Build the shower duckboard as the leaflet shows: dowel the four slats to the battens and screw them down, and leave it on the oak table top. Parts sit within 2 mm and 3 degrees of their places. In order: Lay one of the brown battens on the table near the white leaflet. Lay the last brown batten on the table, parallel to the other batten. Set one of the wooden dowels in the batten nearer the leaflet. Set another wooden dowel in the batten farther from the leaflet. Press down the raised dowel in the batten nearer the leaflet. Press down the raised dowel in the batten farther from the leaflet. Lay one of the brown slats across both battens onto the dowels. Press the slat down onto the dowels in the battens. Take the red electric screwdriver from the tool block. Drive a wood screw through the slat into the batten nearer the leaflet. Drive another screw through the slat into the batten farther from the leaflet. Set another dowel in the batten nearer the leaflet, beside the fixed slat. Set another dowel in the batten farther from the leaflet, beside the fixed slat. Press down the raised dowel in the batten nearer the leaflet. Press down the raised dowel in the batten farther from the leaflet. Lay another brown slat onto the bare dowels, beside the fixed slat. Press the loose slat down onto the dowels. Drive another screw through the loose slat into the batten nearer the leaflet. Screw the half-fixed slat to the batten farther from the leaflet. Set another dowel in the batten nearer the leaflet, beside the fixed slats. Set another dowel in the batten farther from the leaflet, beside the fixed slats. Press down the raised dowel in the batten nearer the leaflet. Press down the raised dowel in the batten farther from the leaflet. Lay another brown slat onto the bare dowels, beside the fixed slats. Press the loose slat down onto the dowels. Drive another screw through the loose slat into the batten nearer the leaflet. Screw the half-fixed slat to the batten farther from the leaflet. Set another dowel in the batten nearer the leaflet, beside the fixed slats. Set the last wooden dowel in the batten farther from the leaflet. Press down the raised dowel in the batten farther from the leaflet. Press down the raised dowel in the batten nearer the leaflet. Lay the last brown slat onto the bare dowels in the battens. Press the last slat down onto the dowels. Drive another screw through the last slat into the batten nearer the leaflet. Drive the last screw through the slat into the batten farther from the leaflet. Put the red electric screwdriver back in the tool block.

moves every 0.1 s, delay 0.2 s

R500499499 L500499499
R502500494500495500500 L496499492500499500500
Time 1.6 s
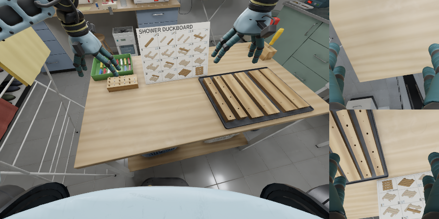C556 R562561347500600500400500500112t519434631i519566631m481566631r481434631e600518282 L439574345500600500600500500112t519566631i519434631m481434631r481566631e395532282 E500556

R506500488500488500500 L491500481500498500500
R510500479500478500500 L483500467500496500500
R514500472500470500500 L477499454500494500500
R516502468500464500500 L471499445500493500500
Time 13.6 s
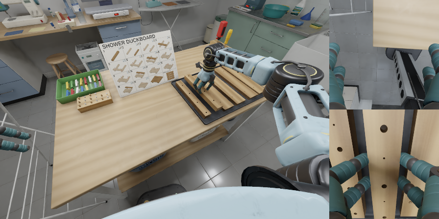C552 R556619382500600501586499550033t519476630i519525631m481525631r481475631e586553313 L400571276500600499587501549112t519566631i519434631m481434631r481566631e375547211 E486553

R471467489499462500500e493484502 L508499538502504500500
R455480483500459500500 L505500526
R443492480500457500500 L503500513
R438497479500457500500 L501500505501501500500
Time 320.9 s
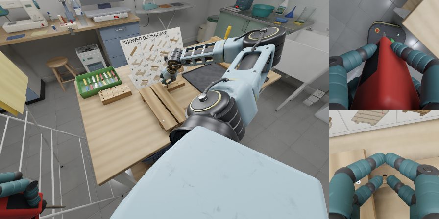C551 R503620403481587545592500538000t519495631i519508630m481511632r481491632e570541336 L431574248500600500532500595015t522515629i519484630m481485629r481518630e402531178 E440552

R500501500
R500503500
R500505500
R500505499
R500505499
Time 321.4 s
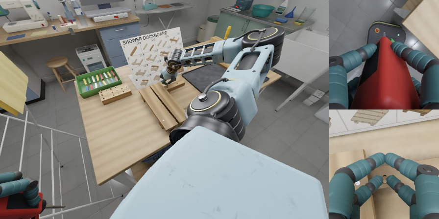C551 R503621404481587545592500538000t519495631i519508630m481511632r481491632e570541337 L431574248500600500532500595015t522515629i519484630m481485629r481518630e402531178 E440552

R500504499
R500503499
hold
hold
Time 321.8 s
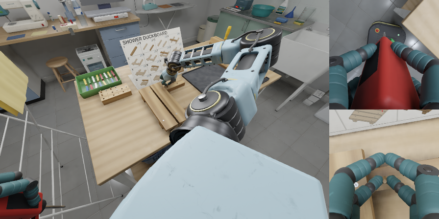C551 R503623404481587545592500538000t519495631i519508630m481511632r481491632e569542337 L431574248500600500532500595015t522515629i519484630m481485629r481518630e402531178 E440552

hold
R501498498
R501496498
R500494498
R500492499
R500490498t500501499i500497499
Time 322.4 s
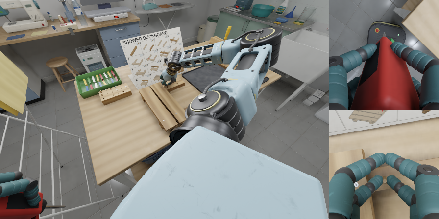C551 R503622404481588545592500538000t519495631i519508630m481511632r481491632e569541337 L431574248500600499532500595015t522515629i519484630m481485629r481518630e402531178 E440552

R501490498i500498499m500494498r500505498
R501493498t500501500m500497499r500502499
Rt500501500i500499500
Rr500501500
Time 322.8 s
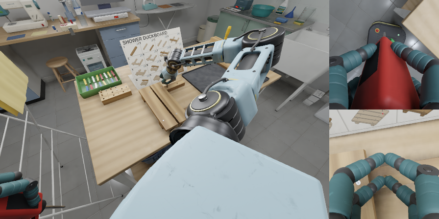C551 R503619404481587545592500538000t519494631i519508630m481507631r481494630e570541336 L431574248500600500532500595015t522515629i519484630m481485629r481518630e402531178 E440552

Rm500499500
hold
R499497498
R492492497500499500500t500498500i500501500m500501500r500499500
R482487495500497500500t500494500i500504500m500505500r500495500
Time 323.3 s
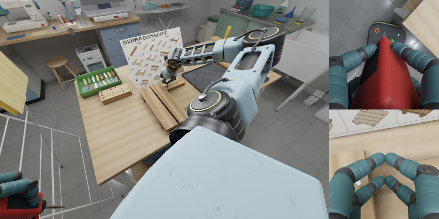C551 R503619404481587545592500538000t519494631i519508631m481508631r481493631e570541336 L431574248500600500532500595015t522515629i519484630m481485629r481518630e402531178 E440552

R465488491500495500500t500491500i500506500m500507500r500492500
R450493487500492500500
R438497485500490500500
R433498484500490500500i500502500
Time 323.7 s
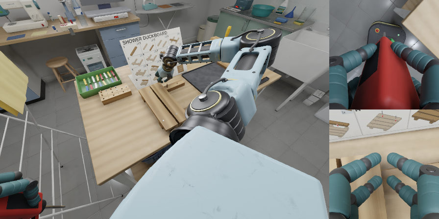C551 R492616401479588543590500543011t519486631i519513631m481513631r481487631e566543339 L431574248500600500532500595015t522515629i519484630m481485629r481518630e402531178 E440552

R431498483500489500500
R431499482500489500500
R431499482500489500500
R431499483501489500500
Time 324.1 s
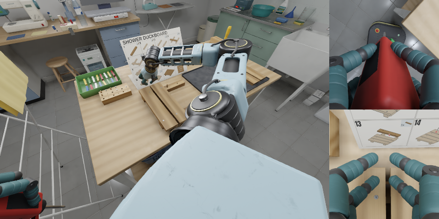C551 R472615397475588540585500553014t519485631i519515631m481515631r481485631e558551345 L431574248500600499532500595015t522515629i519484630m481485629r481518630e403531178 E440552

R431499483501489501500 Li499544468m499543465r499454466
R431499483501489501500e445521506 Li499544467m499543464r499454466
R431499482501489501500
R432498482501489500500
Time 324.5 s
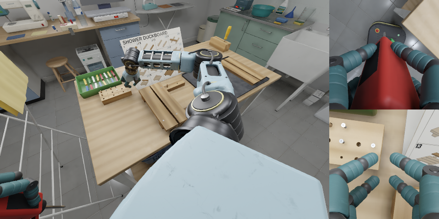C551 R444616390469588536576500565014t519485631i519515631m481515631r481485631e535564351 L431574248500600499532500595015t522515629i519484630m481485629r481518630e403531178 E440552

R433498483501489500500 Li499544467m499543464r499454466
R435498484501490501500
R442499485501491501500
R452499487501492501500
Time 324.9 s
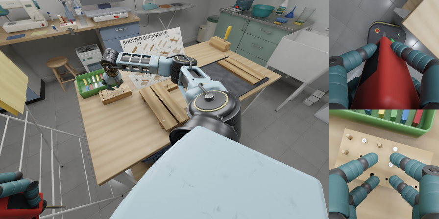C551 R420616384465588531566500575014t519485631i519515631m481515631r481485631e514568349 L431574248500600499532500595015t522515629i519484630m481485629r481518630e403531178 E440552

R465499490501494501500
R477498494501496501500 Li499544467m499543464r499454466
R488499497 Li499544467m499543464r499454466
Li499544467m499543464r499454466
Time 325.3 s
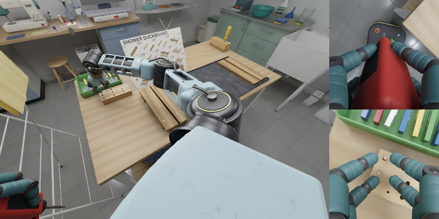C551 R406616381463588529561500580014t519485631i519515631m481515631r481485631e503568346 L431574248500600500532500595015t522515629i519484630m481485629r481518630e403531178 E440552

Li499544467m499543464r499454466
Li499544467m499543464r499454466
Li499544467m499543464r499454466
R501500499 Li499544467m499543464r499454466
R501507498 Li499544467m499543464r499454466
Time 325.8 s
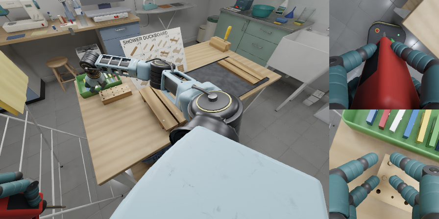C551 R404616381462588529560500580014t519485631i519515631m481515631r481485631e499568345 L431574248500600500532500595015t522515629i519484630m481485629r481518630e403531178 E440552

R501515498 Li499544467m499543464r499454466
R501517498 Li499544467m499543464r499454466
R502514499 Li499544467m499543464r499454466
R502511499 Li499544467m499543464r499454466
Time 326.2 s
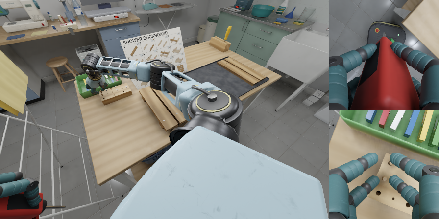C551 R404620381462588529560500580014t519485631i519515631m481515631r481485631e499570344 L431574248500600500532500595015t522515629i519484630m481485629r481518630e403531178 E440552

R502509499 Li499544467m499543464r499454466
R501505499 Li499544467m499543464r499454466
Li499544467m499543464r499454466
Li499544467m499543464r499454466
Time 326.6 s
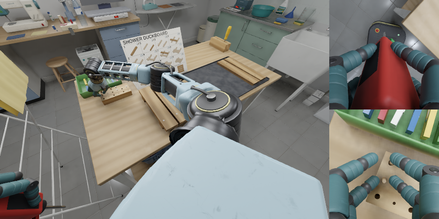C551 R404623381462588529560500580014t519485631i519515631m481515631r481485631e499571344 L431574248500600500532500595015t522515629i519484630m481485629r481518630e403531178 E440552

Li499544467m499543464r499454466
Li499544467m499543464r499454466
Li499544467m499543464r499454466
R501500499m500501500 Li499544467m499543464r499454466
Rt500504500i500496500m500495500r500505500 Li499544467m499543464r499455466
Li499544467m499543464r499455466
Rt500504500i500496500m500495500r500499500 Li499544467m499543464r499454466
Rt500505500i500496500m500494499r500499499 Li499544467m499543464r499454466
Ri500496500m500495499 Li499544467m499543464r499455466
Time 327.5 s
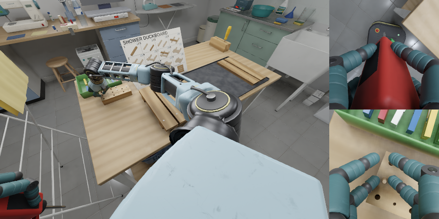C551 R404623381462588529560500580008t519488631i519512631m481511631r481487632e499571344 L431574248500600500532500595015t522515629i519484630m481485629r481518630e403531178 E440552

Rt500505500i500496500m500495500 Li499544467m499543464r499455466
Rt500504500i500496500m500501500 Li499544467m499543464r499455466
Rt499500500i500499500m500499500 Li499544467m499543464r499454466
Rt500502498i500495497m500494497r500506498 Li499544467m499543464r499454466
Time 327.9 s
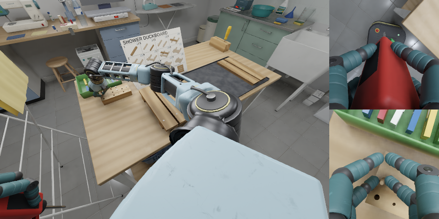C551 R404624381462588529560500580000t519493631i519508631m481507631r481485631e499571344 L431574248500600500532500595015t522515629i519484630m481485629r481518630e403531178 E440552

Rt500506497i500489495m500489495r500511496 Li499544467m499543464r499455466
Rt500510495i500485492m500484492r500515494 Li499544467m499543464r499455466
Rt500503499i500495498m500494498r500505499 Li499544467m499543464r499455466
Rt500501500i500498499m500496499r500502500 Li499544467m499543464r499455466
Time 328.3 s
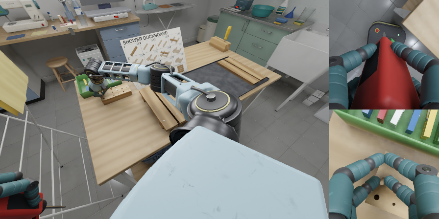C551 R404624381462588529560500580000t518494630i519506630m481506630r481487630e499571344 L431574248500600500532500595015t522515629i519484630m481485629r481518630e403531178 E440552

Rt500500499r500502499 Li499544467m499543464r499455466
Rt500501499i500498499 Li499544467m499543464r499455466
Rm500496498 Li499544467m499543464r499455466
Li499544467m499543464r499455466
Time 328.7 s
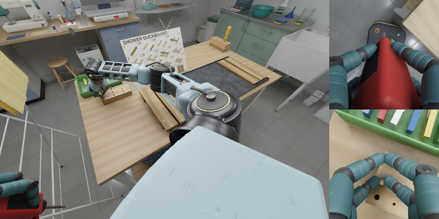C551 R404624381462588529560500580000t518493630i519507630m481507631r481486631e499571344 L431574248500600500532500595015t522515629i519484630m481485629r481518630e403531178 E440552

Li499544467m499543464r499455466
Li499544467m499543464r499455466
Li499544467m499543464r499455466
Li499544467m499543464r499455466
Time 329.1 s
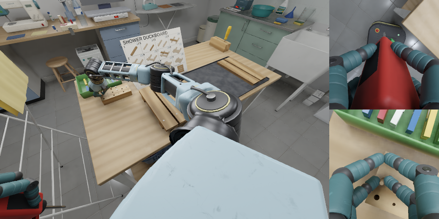C551 R404624381462588529560500580000t518493630i519507630m481507630r481486630e499571344 L431574248500600500532500595015t522515629i519484630m481485629r481518630e403531178 E440552

Rt500502499i500497498 Li499544467m499543464r499455466
Ri500497498 Li499544467m499543464r499455466
Ri500497499e497508496 Li499544467m499543464r499455466
Re496517492 Li499544467m499543464r499455466
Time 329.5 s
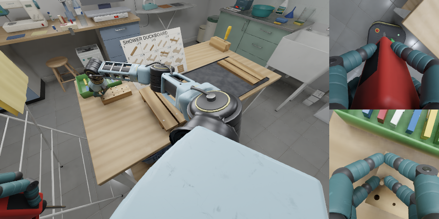C551 R404624381462588529560500580000t518493630i519507630m481507630r481486630e499571344 L431574248500600500532500595015t522515629i519484630m481485629r481518630e403531178 E440552

Re494522489 Li499544467m499543464r499455466
Rt500502500e493523487 Li499544467m499543464r499455466
Re491523485 Li499544467m499543464r499455466
Re490522483 Li499544467m499543464r499455466
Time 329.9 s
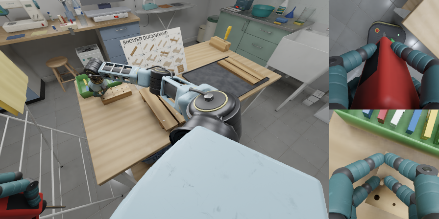C551 R404624381462588528560500580000t518494630i519507630m481507631r481486630e499575342 L431574248500600500532500595015t522515629i519484630m481485629r481518630e403531178 E440552

R501499499e488520482 Li499544467m499543464r499455466
R501495499t500502499e491512488 Li499544467m499543464r499455466
R501489498e494502496 Li499544467m499543464r499455466
R501482498 Li499544467m499543464r499455466
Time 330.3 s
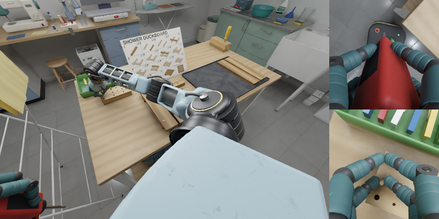C551 R404624381462588528560500580000t518494631i519507630m481507631r481486630e496585335 L431574248500600500532500595015t522515629i519484630m481485629r481518630e403531178 E440552

R502478499 Li499544467m499543464r499455466
R507472499 Li499544467m499543464r499455466
R516466497 Li499544467m499543464r499455466
R536470494 Li499544467m499543464r499455466
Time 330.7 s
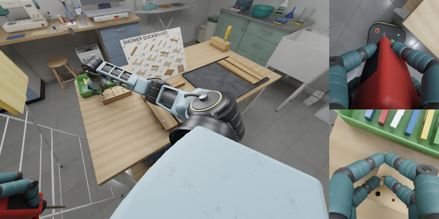C551 R404618381462588529560500580000t518494630i519507630m481507630r481486630e496583337 L431574248500600500532500595015t522515629i519484630m481485629r481518630e403531178 E440552

R556479491 Li499544467m499543464r499455466
R571487488e564514513 Li499544468m499543464r499455467
R577490487 Li499544468m499543464r499455467
R579492487 Li499544468m499543464r499455467
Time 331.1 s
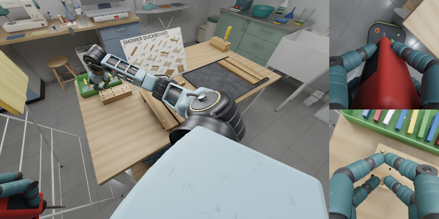C551 R418608379461587529560500580000t518494630i519507630m481507630r481486630e512585342 L431574248500600500532500595015t522515629i519484630m481485629r481518630e403531178 E440552

R579494487e578491503 Li499544468m499543464r499455467
R578496486e580483497 Li499544468m499543464r499455467
R577497485498500499500e577485487 Li499544468m499543464r499455467
R576497484e567501473 Li499544468m499543464r498455467
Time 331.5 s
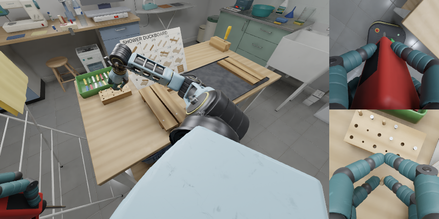C551 R445606375461587530560500580000t518494630i519507630m481507630r481486630e541584343 L431574248500600500532500595015t522515629i519484630m481485629r481518630e403531178 E440552

R577498485e554521458 Li499544468m499543464r498455467
R578500486e545531447 Li498544468m499543464r498455467
R580501488e539530441 Li498544468m499543464r498455467
R580503488e534526437 Li498544468m499543464r498455467
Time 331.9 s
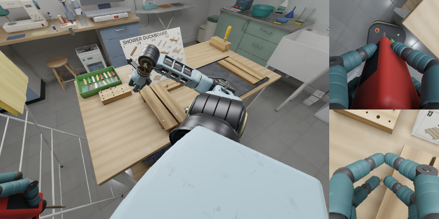C551 R468605371460587528560502580000t518494630i519507630m481507630r481486630e558586335 L431574248500600500532500595015t522515629i519484630m481485629r481518630e402531178 E440552

R580506487e529521434 Li498544468m499543464r498455467
R579511487e525515432 Li498544468m499543464r498455467
R578516487500501498500e519510430 Li498544468m499543464r498455467
R577519487e514505432 Li498544468m499543464r498455467
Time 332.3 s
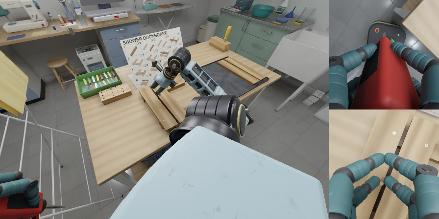C551 R495606367460587528560502580000t518494630i519507630m481507630r481486630e570597312 L431574248500600500532500595015t522515629i519484630m481485629r481518630e402531178 E440552

R575521487e509501436 Li498544468m499543464r498455467
R568519488e503500447 Li498544468m499543464r498455467
R559517489e497502460 Li498544468m499543464r498455467
R545513492 Li498544468m499543464r498455467
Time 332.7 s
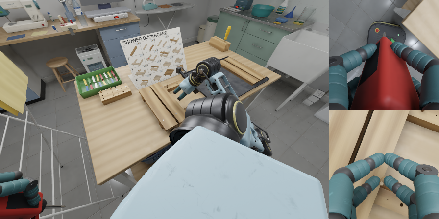C551 R522612363460587529560501580000t518494630i519507630m481507630r481486630e576600288 L431574248500600499532500595015t522515629i519484630m481485629r481518630e402531178 E440552

R532510494 Li498544468m499543464r498455467
R519506496 Li498544468m499543464r498455467
Li498544468m499543464r498455467
Li498544468m499543464r498455467
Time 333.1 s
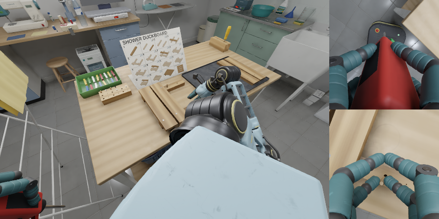C551 R539616360461587529560501580000t518494630i519507630m481507630r481486630e575600276 L431574248500600500532500595015t522515629i519484630m481485629r481518630e402531179 E440552

Li498544468m499543464r498455467
Li498544468m499543464r498455467
Li498544468m499543464r498455467
Li498544468m499543464r498455467
R499500501 Li498544468m499543464r498455467
R495502504 Li498544468m499543464r498455467
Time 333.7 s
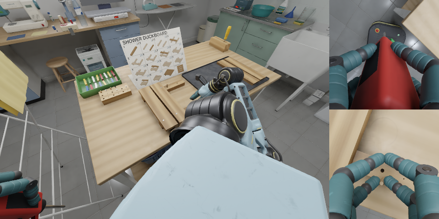C551 R541617360462588529560500580000t518494630i519507630m481507630r481486630e575600275 L431574248500600500532500595015t522515629i519484630m481485629r481518630e402531178 E440552

R492504505 Li498544468m499543464r498455467
R494506504 Li498544468m499543464r498455467
R497506501 Li498544468m499543464r498455467
Li498544468m499543464r498455467
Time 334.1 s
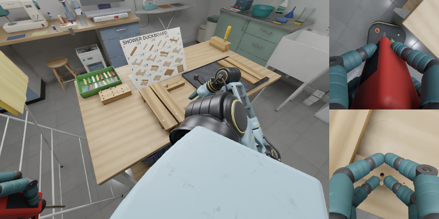C551 R539618361462588529560501580000t518494630i519507630m481507630r481486630e575600277 L431574248500600500532500595015t522515629i519484630m481485629r481518630e402531178 E440552

Li498544468m499543464r498455467
Li498544468m499543464r498455467
Li498544468m499543464r498455467
Li498544468m499543464r498455467
R501499499498500500500 Li498544468m499543464r498455467
R501497500494500501500 Li498544468m499543464r498455467
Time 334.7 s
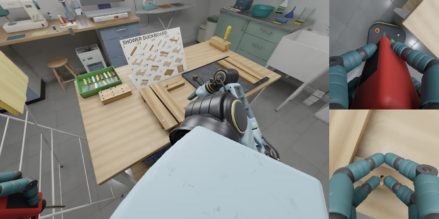C551 R539620362462588529560500580000t518494630i519507630m481507630r481486630e575600277 L431574248500600500532500595015t522515629i519484630m481485629r481518630e402531178 E440552

R501497501492500501500 Li498544468m499543464r498455467
R501500501493500501500 Li498544468m499543464r498455467
R501502500 Li498544468m499543464r498455467
R501502499498500500500 Lt497470481i498544467m499543463r498455467
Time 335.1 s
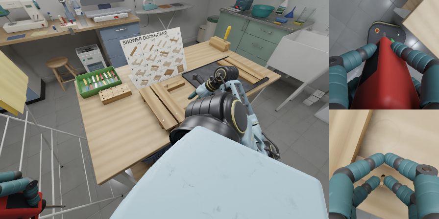C551 R539619362461589522560507579000t518494630i519507630m481507630r481486630e576599281 L431574248500600500532500595015t522515629i519484630m481485629r481518630e402531178 E440552

Li498544467m499543463r498455467
R500500498 Li498544468m499543464r498455467
Li498544468m499543464r498455467
Li498544468m499543464r498455467
Li498544468m499543464r498455467
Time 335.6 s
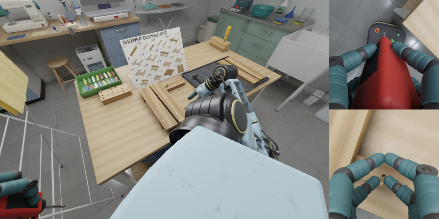C551 R539620362461590520560509579000t518494630i519507630m481507630r481486630e577599282 L431574248500600500532500595015t522515628i519484630m481485629r481518630e402531178 E440552

Li498544468m499543464r498455467
R500501499 Li498544467m499543463r498455467
R499503500 Li498544467m499543463r498455467
R499505500 Li498544468m499543464r498455467
R500505500 Li498544468m499543464r498455467
R501505499 Li498544467m499543463r498455467
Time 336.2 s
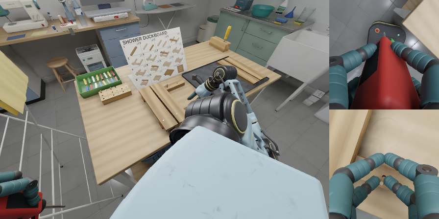C551 R538621362461590520560509579000t518494630i519507630m481507630r481486630e576599282 L431574248500600500532500595015t522515628i519484630m481485629r481518630e402531178 E440552

R501505499 Li498544467m499543463r498455467
Li498544467m499543463r498455467
Li498544467m499543463r498455467
Li498544467m499543463r498455467
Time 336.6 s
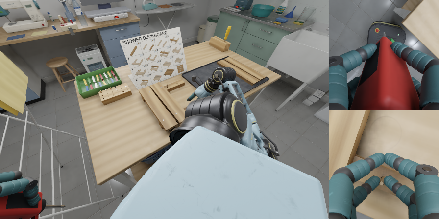C551 R538623362461590520560509579000t518494630i519507630m481506630r481486630e576599281 L431574248500600500532500595015t522515628i519484630m481485629r481518630e402531178 E440552

Li498544467m499543463r498455467
Li498544467m499543463r498455467
Li498544467m499543463r498455467
Li498544467m499543463r498455467
Li498544467m499543463r498455467
R501500499 Li498544467m499543463r498455467
Li498544467m499543463r498455467
Li498544467m499543463r498455467
